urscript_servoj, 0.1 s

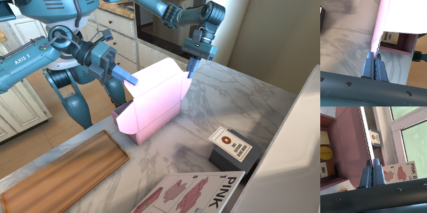R joints 42 36 -57 124 16 -63 -29, 501 -44 245, 78 42 -47, 52 -1 85, 2. L joints 54 33 -41 78 75 -95 -59, 544 185 185, 0 -41 -91, -100 0 0, 2. Torso joints 465. Base. Camera 822 -264 511, -50 52 -69, 72 70 1
servoj([0.7291, 0.6266, -0.9972, 2.1681, 0.2714, -1.1032, -0.5090]) # right
rq_move(250) # right
servoj([0.9499, 0.5705, -0.7131, 1.3602, 1.3166, -1.6655, -1.0362]) # left
rq_move(249) # left
set_torso([0.465])
set_base([0.000, 0.000, 0.0000])

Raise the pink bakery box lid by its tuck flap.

servoj([0.4377, 0.5930, -0.9256, 2.1496, -0.2318, -0.8202, -0.5267]) # right
rq_move(254) # right
servoj([0.9534, 0.5692, -0.7129, 1.3535, 1.3198, -1.6729, -1.0318]) # left
rq_move(246) # left
set_base([0.000, 0.000, 0.0001])
